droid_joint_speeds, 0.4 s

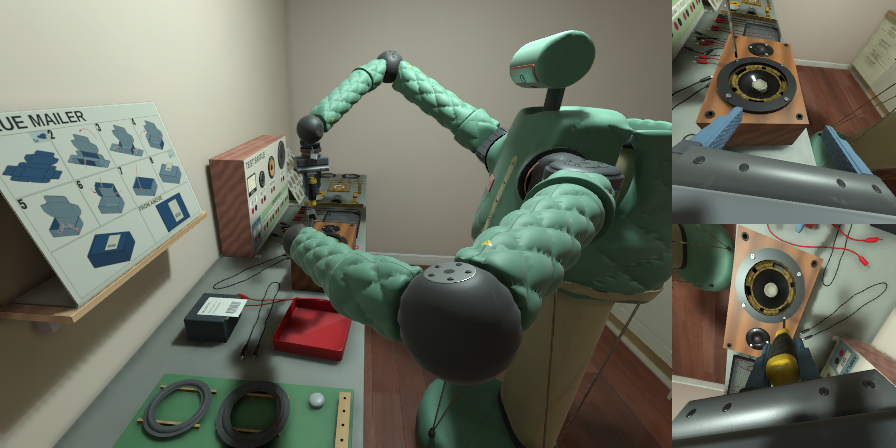R joints 127 29 -129 109 -63 65 122, 724 -82 1108, 0 -1 -100, 86 52 -1, 29. L joints 90 57 -106 116 -40 42 -75, 639 103 984, -18 -83 -53, -98 21 0, 110. Torso joints 691. Base. Camera 495 952 1443, 13 -91 -40, -99 -14 1

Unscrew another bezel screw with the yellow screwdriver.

[-0.06, 0.03, 0.05, 0.01, -0.07, 0.03, 0.04, 0.83, 0.00, 0.00, 0.00, 0.00, 0.00, 0.00, 0.00, 0.00, -0.002, 0.000, 0.000, 0.000]
